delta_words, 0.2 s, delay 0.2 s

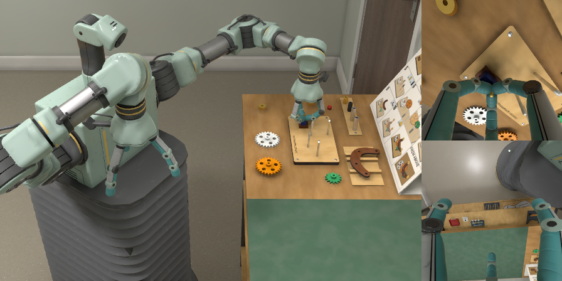R -163 852 968, 0 100 0, 59 0 81, 142, tips 0 -82 147, 71 41 147, -71 41 147. L 280 1129 1507, 0 100 0, 97 0 -25, 1, tips 0 8 132, 8 -4 132, -8 -4 132. Base. Camera 1163, 0 63 78, 100 1 0

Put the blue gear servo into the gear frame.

R right 0 tipaway 0 L down 1 open 9t500505500i504498500m495498500 B500500500
